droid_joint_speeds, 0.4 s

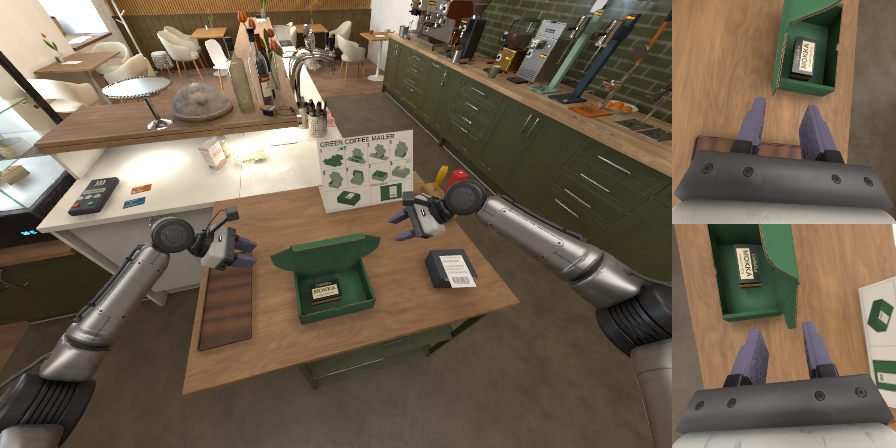R joints 76 48 -75 89 108 -62 -72, 606 -198 1168, 16 65 -74, 94 14 32, 40. L joints 50 41 -40 91 93 -77 -47, 581 196 1126, 11 -71 -70, -99 -16 0, 39. Torso joints 472. Base. Head -4 49. Camera 238 -6 1619, 66 -5 -75, -7 -100 0

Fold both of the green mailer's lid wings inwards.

[-0.06, -0.36, 0.04, -0.91, 0.43, -0.60, -0.31, 0.57, 0.00, 0.00, 0.00, 0.00, 0.00, 0.00, 0.00, 0.58, 0.000, 0.000, 0.000, 0.000, 0.00, 0.00]
